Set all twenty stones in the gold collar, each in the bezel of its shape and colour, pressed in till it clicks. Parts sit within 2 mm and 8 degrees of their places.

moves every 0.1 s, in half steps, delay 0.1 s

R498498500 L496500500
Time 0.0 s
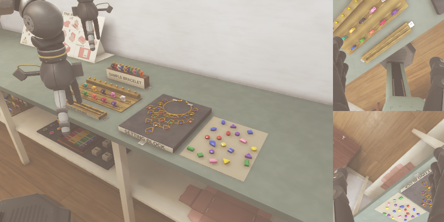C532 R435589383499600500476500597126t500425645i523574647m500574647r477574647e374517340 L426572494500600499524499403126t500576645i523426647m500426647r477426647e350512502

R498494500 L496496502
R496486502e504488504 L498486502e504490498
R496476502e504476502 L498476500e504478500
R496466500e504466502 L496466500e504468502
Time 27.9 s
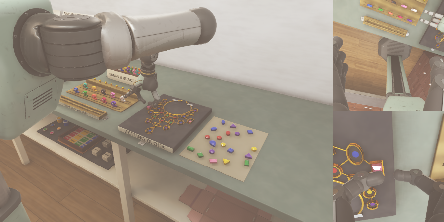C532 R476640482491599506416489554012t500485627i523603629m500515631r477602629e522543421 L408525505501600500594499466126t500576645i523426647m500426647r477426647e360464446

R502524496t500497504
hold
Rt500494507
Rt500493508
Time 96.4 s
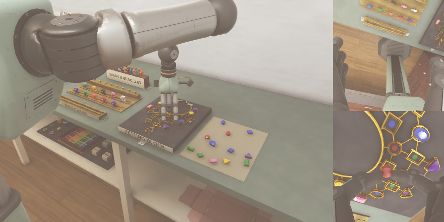C532 R497636465500600494501494400012t500482629i523589639m500512631r477589639e529534412 L408525505500600500594500466126t500576645i523426647m500426647r477426647e360464446

R473518516500508500500
R488516505
R498508500
hold
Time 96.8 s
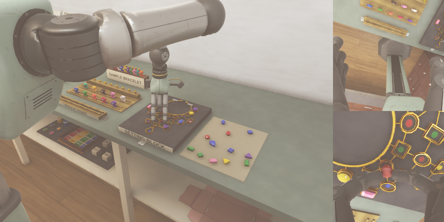C532 R492639469499600494496494400012t500482629i523589639m500512631r477589639e526536416 L408525505500600500594499466126t500576645i523426647m500426647r477426647e360464446

hold
hold
R498500498
R498502498500502500500
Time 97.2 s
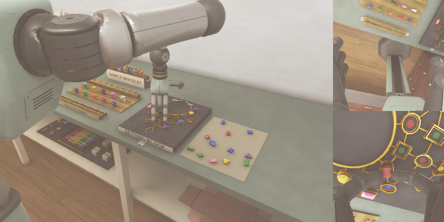C532 R492639469499600494496494400012t500482629i523589639m500512631r477589639e526536416 L408525505501600500594499466126t500576645i523426647m500426647r477426647e360464446

R498502498
R498502498
R498504498
R498504498
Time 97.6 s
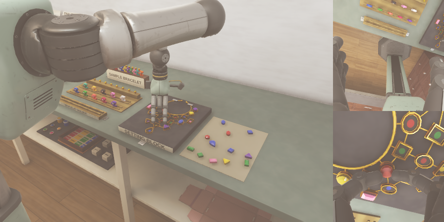C532 R492641469499600494495494400012t500482629i523589639m500512631r477589639e526536416 L408525505500600500594499466126t500576645i523426647m500426647r477426647e360464446

R498502498
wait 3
Rt500501499m500498499
Rt500501500m500499500
Rt500499500m500501500
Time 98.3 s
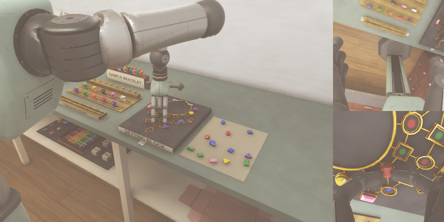C532 R492641469499600494495494400012t500482629i523589639m500512631r477589639e526537416 L408525505500600500594499466126t500576645i523426647m500426647r477426647e360464446

hold
Rt500498500m500502500
Rt500498500m500502500
Ri500503498m500504500r500503498
Rt500500499i500508494r500508494
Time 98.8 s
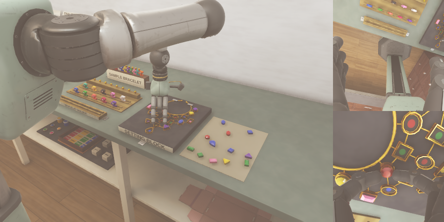C532 R492641469499600494495494400016t500481629i523589639m500514631r477589639e526537416 L408525505500600500594499466126t500576645i523426647m500426647r477426647e360464446

Rt500501500i500510493r500511493
hold
Ri500505496r500506496
Ri500503497r500503497
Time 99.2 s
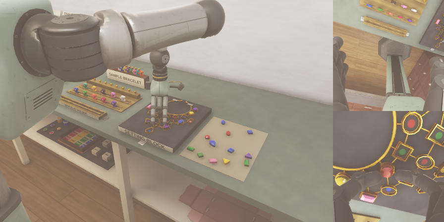C532 R492641469499600494495494400018t500481629i523600632m500517631r477600632e526537416 L408525505500600500594499466126t500576645i523426647m500426647r477426647e360464446

R498494498498500498500r500502498
R498490498494500498500i500504496r500502498
R498488492494500500500i500504496e489490511
R497488478496500500500e498480500
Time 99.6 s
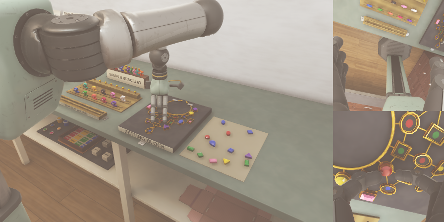C532 R492640468500600491495491401018t500482629i523598633m500517631r477602630e525536417 L408525505500600500594500466126t500576645i523426647m500426647r477426647e360464446

R496496474496500500500e502482498
R499510486e494498506
R500518498
R498522500i500504496
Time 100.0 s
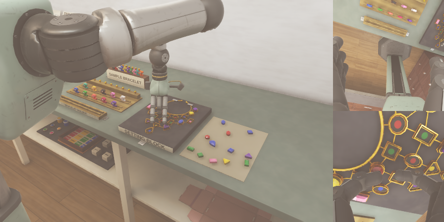C532 R491640465500599489495489401016t500484627i523598633m500517631r477602629e525533417 L408525504501600500594500466126t500576645i523426647m500426647r477426647e360464446

R500522498
R500518496t500496504
Rt500494506
Rt500493507i500504496
Rt500492508
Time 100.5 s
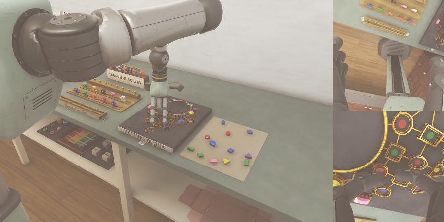C532 R491641466499600490495490401013t500486624i523598633m500517631r477602629e525534417 L408525505501600500594499466126t500576645i523426647m500426647r477426647e360465446

R499504492t500494506i500505496m500498499
R501484492t500497505i500504497m500495498r500498501
R507474484t500497504i500503498m500499499r500501500
R516474471500498500500i500503497
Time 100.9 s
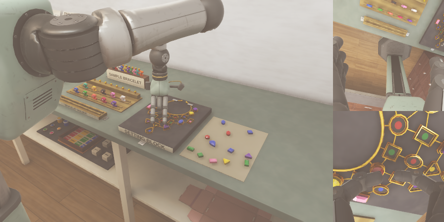C532 R492639464500599489495489401014t500482628i523601631m500514630r477601630e526532415 L408525505500600500594499466126t500576645i523426647m500426647r477426647e360465446

R531480450t500500501m500502501
R544488433502498500500i500503497
R551496423
R553500421
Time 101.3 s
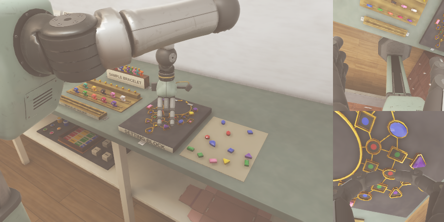C532 R501636451500600490496490401016t500482629i523600632m500516631r477603629e535531401 L408525504501600500594499466126t500576645i523426647m500426647r477426647e360464446

R555502420500498500500
R553504421502498500500e532502410
R553506419502498500500e526504408
R553506419
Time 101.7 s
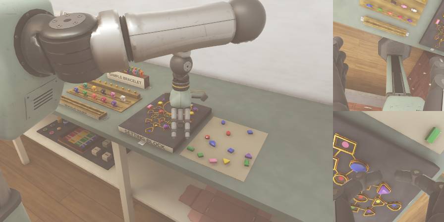C532 R514637434499600492498492400016t500482629i523600631m500516631r477603629e542532380 L408525505500600500594499466126t500576645i523426647m500426647r477426647e360465446

R553506419500498500500
R553508419502498500500
R553510419
R551512421500498498500
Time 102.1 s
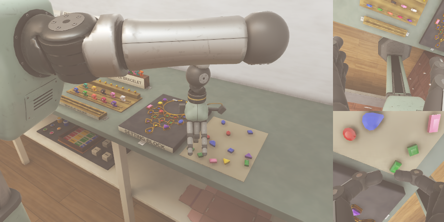C532 R526639416499600493499493400016t500482629i523600631m500516631r477603629e544537357 L408525505500600500594499466126t500576645i523426647m500426647r477426647e360465446

R547514427500498498500
R542516435502498500500
R531518452
R518518471
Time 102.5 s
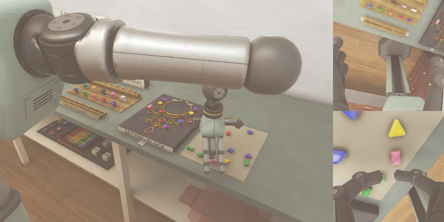C532 R536643403499600494500494400016t500482629i523600631m500516631r477603629e541541340 L408525504501600500594499466126t500576645i523426647m500426647r477426647e360465446

R509514485
R502506496500500498500
hold
hold
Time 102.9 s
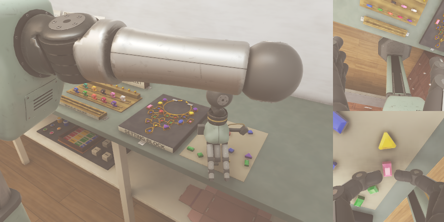C532 R537645401500600494500494400016t500482629i523600631m500516631r477603629e541542339 L408525505500600500594499466126t500576645i523426647m500426647r477426647e360465446

hold
R496502498
R496506500
R498508500
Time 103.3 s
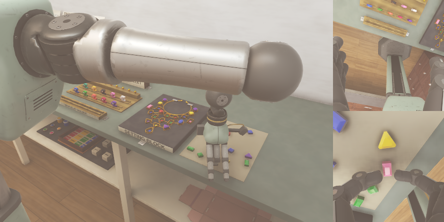C532 R537646401500600494500494400016t500482629i523600631m500516631r477603629e541542339 L408525505500600500594500466126t500576645i523426647m500426647r477426647e360465446

R498506500
R498504498
R498502498
hold
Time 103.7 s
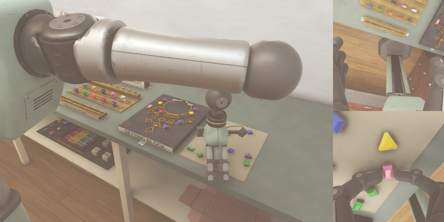C532 R537647401500600494500494400016t500482629i523600631m500516631r477603629e541542340 L408525505500600500594500466126t500576645i523426647m500426647r477426647e360465446

hold
Rt500502500i500502498m500498500
Rt500506500m500495500
R500500498
Ri500503497m500495500
R498498498t500499499m500499499
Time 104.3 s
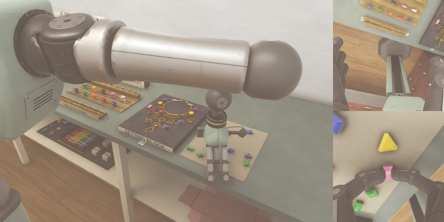C532 R537648401500600494500494400009t500486630i523599632m500512631r477603629e541542340 L408525505500600500594499466126t500576645i523426647m500426647r477426647e360465446

Rt500501498i500502498m500496498r500498502
R498498500i500499500r500494505
R498492502i500498501
R496484506500498500500i500498501r500494505
R491478521500492500500t500502499r500494505
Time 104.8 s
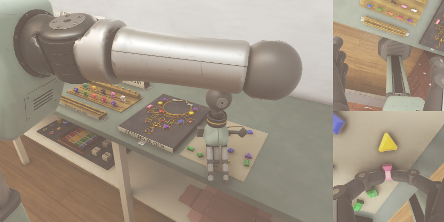C532 R537647401500600494501494400008t500486629i523594636m500511630r477598633e541542340 L408525505500600500594500466126t500576645i523426647m500426647r477426647e360465446

R484474539500484500500i500502499r500494505
R478472560500472500500
R475474576500464500500r500499500
R473478582500456500500i500501499r500502498
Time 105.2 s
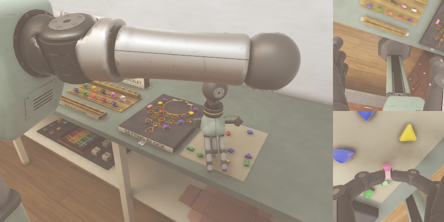C532 R534642412501600494517494402008t500486629i523594636m500511630r477592638e544539353 L408525505500600500594500466126t500576645i523426647m500426647r477426647e360465446

R473482584500446500500
R473484582500444500500i500499501r500498501
R473484584500444500500i500498501r500495503
R473486584502448500500
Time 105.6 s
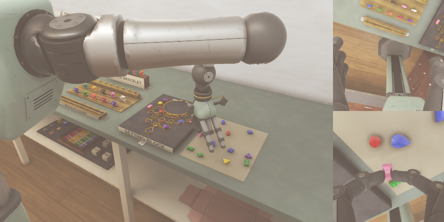C532 R528638430503600494554494416008t500486629i523595636m500511630r477593637e544535373 L408525505500600500594500466126t500576645i523426647m500426647r477426647e360465446

R473490582502452500500
R477496574502458498500i500497502m500496499
R480502559500468500500
R484506539500480500500
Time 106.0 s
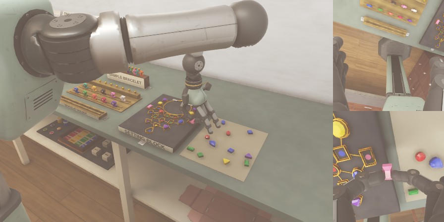C532 R523637448505600496579494439008t500486629i523591638m500511631r477589639e540533389 L408525505500600500594500466126t500576645i523426647m500426647r477426647e360465446

R491510521502488500500
R497508508502494500500
hold
hold
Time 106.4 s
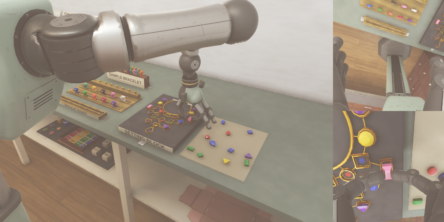C532 R522639452505600497584494446008t500486629i523590639m500511631r477589639e539534392 L408525505500600500594500466126t500576645i523426647m500426647r477426647e360465446

hold
hold
R498500498
R498502498
R498502498
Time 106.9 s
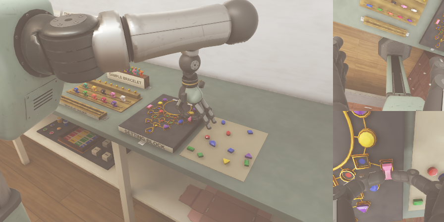C532 R522640452505600497584494446008t500486629i523590639m500511631r477589639e539534392 L408525505500600500594499466126t500576645i523426647m500426647r477426647e360465446

R498502498
R498504498
hold
hold
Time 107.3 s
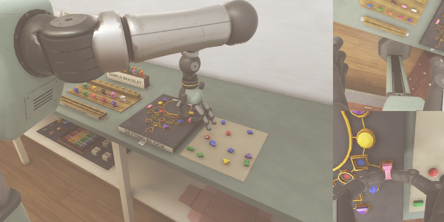C532 R522641452505600497584495446008t500486629i523590639m500511631r477589639e539534392 L408525505500600500594500466126t500576645i523426647m500426647r477426647e360465446

hold
Rt500501500m500498499
Rt500501500m500500501
Rt500499500m500501500
hold
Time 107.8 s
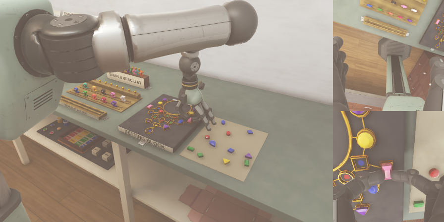C532 R522641452505600497584494446008t500486629i523590639m500511631r477589639e539534392 L408525505500600500594500466126t500576645i523426647m500426647r477426647e360465446

Rt500498500m500502500
Rt500497500i500503498m500504500r500503498
Rt500498500i500508494r500508495
Ri500510493r500510493
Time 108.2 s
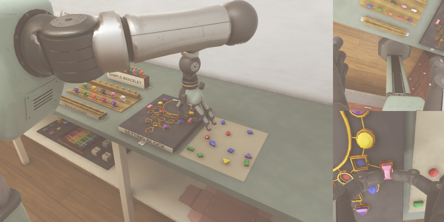C532 R522641452505600497584494446012t500484629i523591638m500513631r477590638e539534392 L408525505500600500594500466126t500576645i523426647m500426647r477426647e360465446

Ri500509493r500509493
Ri500506495r500506495
Ri500504497r500504496
Rr500503498
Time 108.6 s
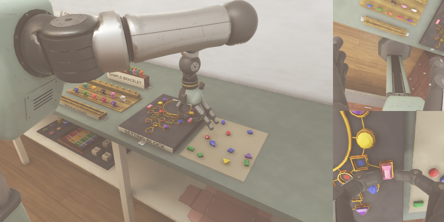C532 R522641452505600497584494446015t500483629i523600631m500515631r477600631e539534392 L408525505500600500594500466126t500576645i523426647m500426647r477426647e360465446

R496494500498498498500
R496490500496500494500r500501499
R504488496496500492500i500502498
R515490487498500494500i500502498
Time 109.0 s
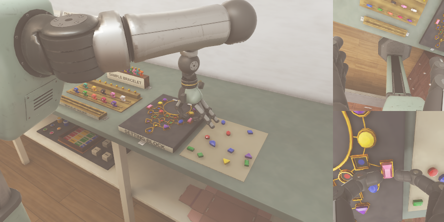C532 R522640452507600495584491446015t500483629i523601631m500515631r477602630e538534394 L408525505500600500594500466126t500576645i523426647m500426647r477426647e360465446

R517498485t500501500
R507510492500500498500
R498516498
R496522500t500499501
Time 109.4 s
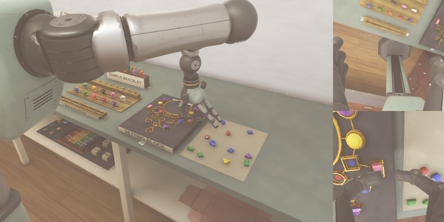C532 R525640450509599495584489447013t500485627i523601631m500515631r477602629e539534393 L408525504500600500594500466126t500576645i523426647m500426647r477426647e360465446

R498522498
Rt500496505
R502516496t500494506
Rt500493507
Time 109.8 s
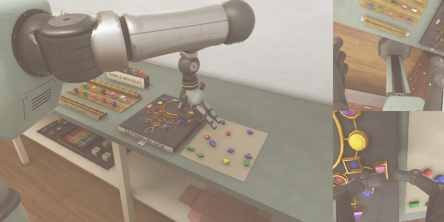C532 R524641451509599495584490447010t500488624i523601631m500515631r477602629e539535393 L408525505501600500594499466126t500576645i523426647m500426647r477426647e360465446

Rt500492508
R504504496t500488510m500502500
R506486496t500486511
R514478495498504500500t500486510
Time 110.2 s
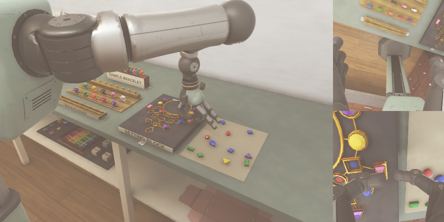C532 R524641451509599495584489447013t500485626i523601631m500516631r477602629e539534392 L408525505501600500594499466126t500576645i523426647m500426647r477426647e360465446

R526482492500512500500t500488506m500501499
R541488489502522500500e503492488
R557492486502532500500t500503497
R569496486502536500500t500507495
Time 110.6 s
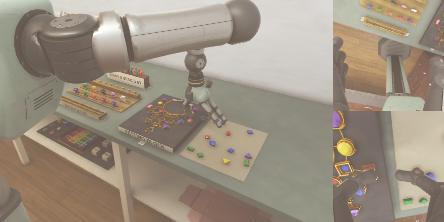C532 R532638449508599494577490437027t500473634i523601631m500517630r477602629e540532388 L408525505500600500594500466126t500576645i523426647m500426647r477426647e360465446

R573502483502536500500t500508495
R575504485502536500500
R575506485502536502500
R575506483502536500500
